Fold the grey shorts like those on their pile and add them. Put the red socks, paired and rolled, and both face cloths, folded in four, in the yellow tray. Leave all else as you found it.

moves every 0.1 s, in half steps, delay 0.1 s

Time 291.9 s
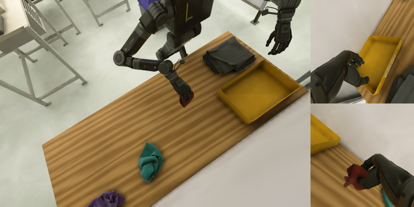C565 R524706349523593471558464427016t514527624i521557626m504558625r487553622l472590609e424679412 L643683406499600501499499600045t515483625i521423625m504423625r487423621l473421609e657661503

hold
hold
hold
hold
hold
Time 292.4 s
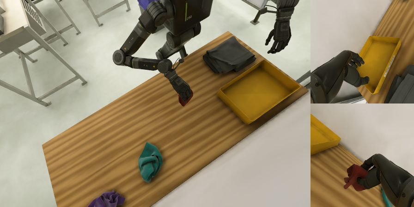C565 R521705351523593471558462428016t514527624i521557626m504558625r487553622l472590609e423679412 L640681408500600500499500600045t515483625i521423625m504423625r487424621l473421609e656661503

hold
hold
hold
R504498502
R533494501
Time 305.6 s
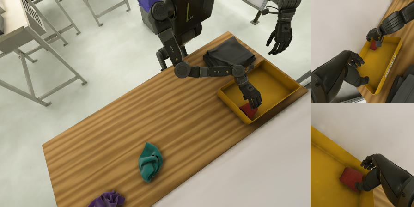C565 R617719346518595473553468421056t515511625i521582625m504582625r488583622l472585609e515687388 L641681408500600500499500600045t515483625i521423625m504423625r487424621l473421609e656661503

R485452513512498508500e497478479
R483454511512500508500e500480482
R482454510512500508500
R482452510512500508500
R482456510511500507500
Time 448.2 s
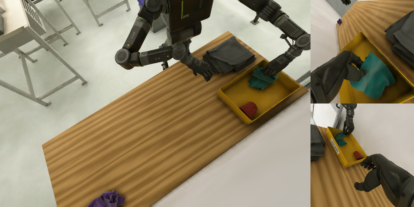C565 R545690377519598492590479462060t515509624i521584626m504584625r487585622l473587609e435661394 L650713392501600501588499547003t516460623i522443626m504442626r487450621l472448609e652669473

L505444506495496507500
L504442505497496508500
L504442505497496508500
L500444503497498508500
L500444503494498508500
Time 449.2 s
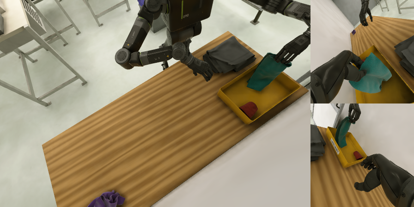C565 R545690377519598492590479462060t515509624i521584626m504584625r487585622l473587609e435661394 L650683392484598490584519551002t516459623i522443626m504442627r487450621l472448609e655662475

L486444499493498511500
L482446497493498511500
L482448497493498511500
L478448495493500511500
L476448494493500511500
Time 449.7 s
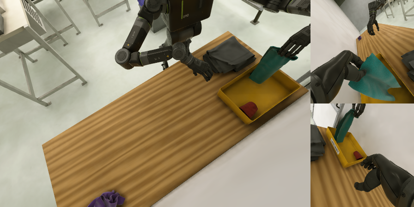C565 R545690377519598492590479462060t515509624i521584626m504584625r487585622l473587609e435661394 L645668391474595483581531550002t516459623i522442626m504442627r487450621l472448609e656660474

L475450495493498511500
L475454495493498511500
L485470497
L494488500
hold
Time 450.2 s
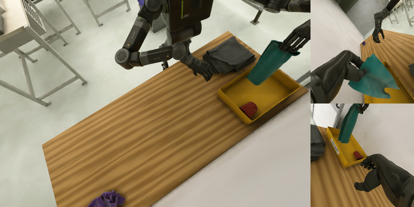C565 R545690377519598492590479462060t515509624i521584626m504584625r487585622l473587609e435661394 L641660389468593480578537550002t516459623i522442626m504442627r487450621l472448609e655659473

hold
hold
hold
hold
hold
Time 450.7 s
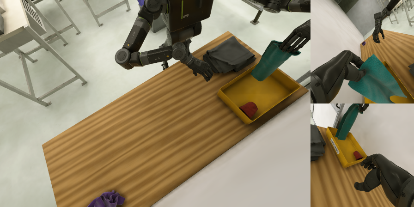C565 R545690377519598492590479462060t515509624i521584626m504584625r487585622l473587609e435661394 L641660389468593480578537550002t516459623i522442626m504442627r487450621l472448609e655659473

hold
hold
hold
hold
hold
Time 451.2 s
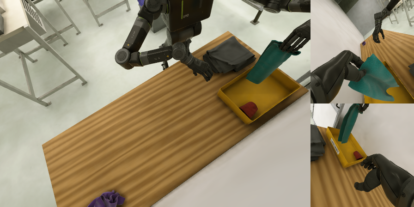C565 R545690377519598492590479462060t515509624i521584626m504584625r487585622l473587609e435661394 L641660389468593480578537550002t516459623i522442626m504442627r487450621l472448609e655659473

hold
hold
hold
hold
hold
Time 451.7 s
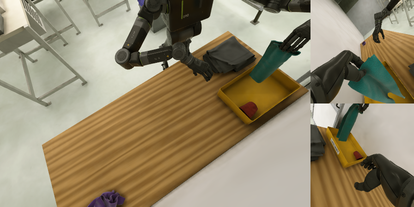C565 R545690377519598492590479462060t515509624i521584626m504584625r487585622l473587609e435661394 L641660389468593480578537550002t516459623i522442626m504442627r487450621l472448609e655659473

hold
hold
hold
hold
hold
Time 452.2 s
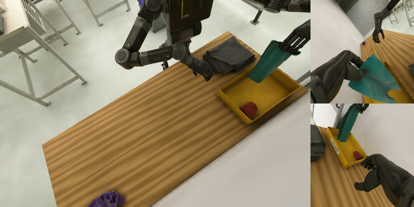C565 R545690377519598492590479462060t515509624i521584626m504584625r487585622l473587609e435661394 L641660389468593480578537550002t516459623i522442626m504442627r487450621l472448609e655659473

hold
hold
hold
hold
hold
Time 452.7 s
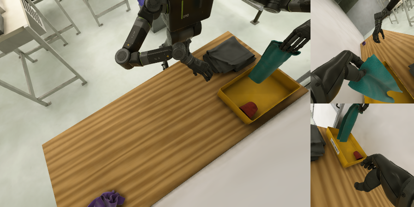C565 R545690377519598492590479462060t515509624i521584626m504584625r487585622l473587609e435661394 L641660389468593480578537550002t516459623i522442626m504442627r487450621l472448609e655659473

hold
hold
hold
hold
hold
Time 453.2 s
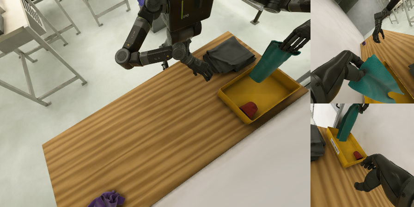C565 R545690377519598492590479462060t515509624i521584626m504584625r487585622l473587609e435661394 L641660389468593480578537550002t516459623i522442626m504442627r487450621l472448609e655659473

hold
hold
hold
hold
hold
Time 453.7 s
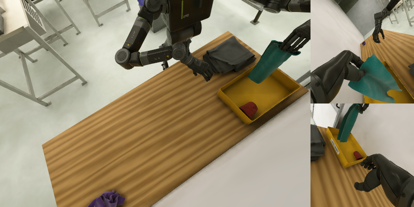C565 R545690377519598492590479462060t515509624i521584626m504584625r487585622l473587609e435661394 L641660389468593480578537550002t516459623i522442626m504442627r487450621l472448609e655659473

hold
R490500495508504494500t500504500i500497500m500496500r501496500l500496500 L492482497497494503500
R482500489515508487500t500505500i500495500m500495500r501495500l500495500 L486464493495486504500
R480502486517510483500m500496500 L484456493495484504500e508490512
R480504488517512483500t500506500m500499500r500498500 L481456493495484504500
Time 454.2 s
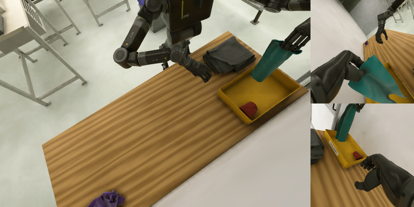C565 R542691375527596499587476456052t515513624i521580626m504580625r488581622l473582609e431661397 L639654388468592476573540555002t515459623i522442626m504441627r487450621l472448609e656658474

R481502487517512483500t500501500 L481460490497484505500
R481502487517510483500 L481462490495484507500
R481504487518510484500 L480466488494484505500
R481504487518510484500e476490518 L478470490494484505500
R481502487517510483500 L478474490495484504500
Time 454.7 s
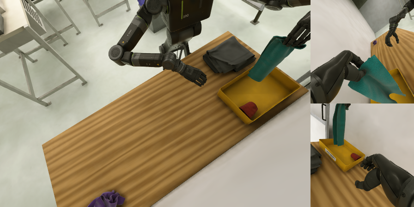C565 R538692372543589513576471442050t515515624i521579626m504580625r488580622l473582609e424660402 L633644384468589466561546564002t515459623i522442626m504441627r487450621l472448609e657657475

R481502487517510483500 L475478490495482504500
R482504489517510483500 L474480488495482504500
R481504487517510483500 L474478488496482501500
R481504490518510484500 L473478486496484501500
R480504488518512484500 L471478488494484502500
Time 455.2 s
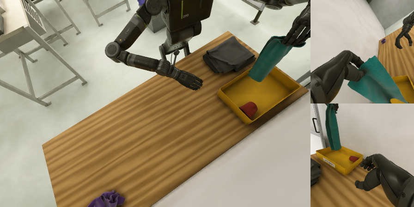C565 R534693369557580521567471432050t515515624i521579626m504580625r488580622l473582609e419659407 L627640380472587459551549571002t514459623i522442626m504441627r487450621l472448609e657656476

R482504489517510483500 L470480486496482501500
R482504489517510483500 L470482486496482501500
R481506487518510484500 L469482485494484502500
R482506489518510484500 L469482485496484501500
R482504489517512483500 L467482483496482501500
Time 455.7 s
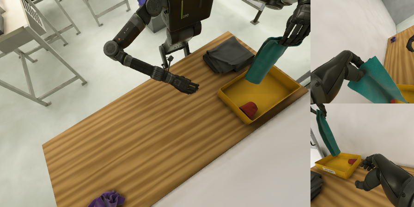C565 R530694365570566527555474421050t515515624i521579626m504580625r488580622l473582609e416660411 L619635375478585452538553576002t514459623i522443626m504441627r487450621l472448609e657655474

R482504489517512483500 L466484482496482501500
R482504489517510483500 L466486482496484501500
R484504490517510483500 L463486481496484501500t504479491
R484506490518510484500 L463486481496482501500
R484506490518510484500 L463488481496482501500
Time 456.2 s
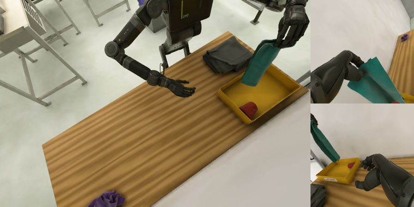C565 R525695361583547529542481411050t515515624i521579626m504580625r488580622l473582609e415667417 L609631368486583445523556579002t513459623i522443626m504441627r487450621l472448609e654654467

R484504490517510483500 L465490480494484502500
R485504492517510483500 L465490480496484501500
R485506492518510484500 L463490481496484501500
R484506490518510484500 L462492480497484503500
R485504489517510483500 L462494480497486503500
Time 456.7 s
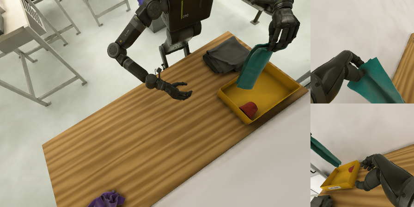C565 R521696358591530527531490406050t515515624i521579626m504580625r488580622l473582609e415674423 L600630363492581441511559580002t513459623i522443626m504441627r487450621l472448609e648654456

R487504490517510483500e511538528 L462494480496486501500
R485504492518510484500e513542531 L463496481496484501500
R486504493517510486500e512538529 L464496483496486501500
R492502497509508489500e507522518 L478496490
Re502508506
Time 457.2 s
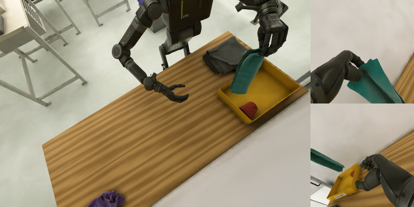C565 R517697356597514522522500402050t515515624i521579626m504580625r488580622l473582609e418683429 L591629357499579439502561579002t512459623i522443626m504440627r487450621l472448609e641654446

R503496503500500500500
R503498503
R501498502 L501498504
hold
B500498501
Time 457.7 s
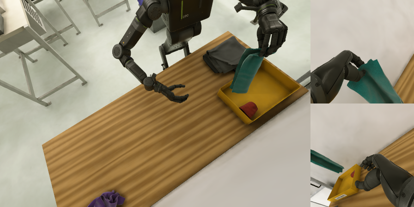C565 R518697356597514522522500403050t515515624i521579626m504580625r488580622l473582609e418683429 L591629357498579438502562579002t512459623i522443626m504440627r487450621l472448609e641654446

L503498503500498500500 B499492503
L500498503 B497483506
Le505492503 B495474509
B493466513
B492458515
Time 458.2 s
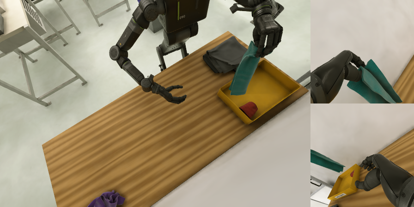C565 R509697353596514525526500403050t515515624i521579626m504580625r488580622l473582609e409683424 L583629357501579439498561579002t512459623i522443626m504440627r487450621l472448609e632653447

B491452517
B490446520
B490444521
B490441521
B490441521
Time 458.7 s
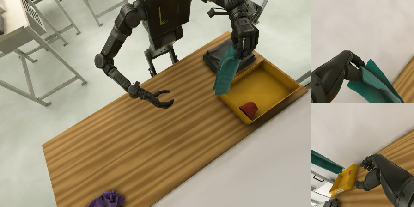C565 R491697346594514532532500405050t515515624i521579626m504580625r488580622l473582609e384683409 L564629356505579439493561579002t512459623i522443626m504440627r487450621l472448609e605653449

B490442521
B490446520
B491450518
B492455517
B493462514
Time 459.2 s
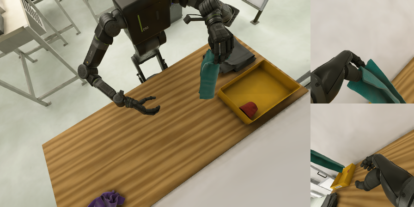C565 R470697337591514539540500408050t515515624i521579626m504580625r488580622l473582609e361683393 L542629352510579439487562578002t512459623i522443626m504440627r487450621l472448609e578653449

B494470511
B496479508
B498488505
hold
hold
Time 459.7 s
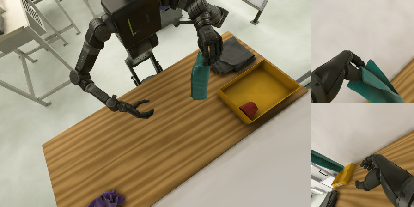C565 R465697334590514541542500409050t515515624i521579626m504580625r488580622l473582609e353683386 L537629351512579440485562577002t512459623i522443626m504440627r487450621l472448609e569653449

hold
hold
hold
hold
hold
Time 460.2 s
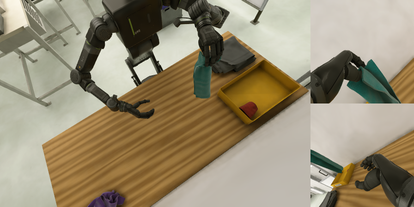C565 R466697334590514541541500409050t515515624i521579626m504580625r488580622l473582609e353683386 L537629351511579440485561578002t512459623i522443626m504440627r487450621l472448609e569653448

hold
hold
hold
hold
hold
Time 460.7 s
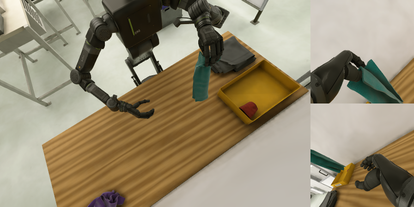C565 R466697334590514541542500409050t515515624i521579626m504580625r488580622l473582609e353683386 L537629351511579440485561577002t512459623i522443626m504440627r487450621l472448609e569653448

L500498503
hold
hold
hold
hold
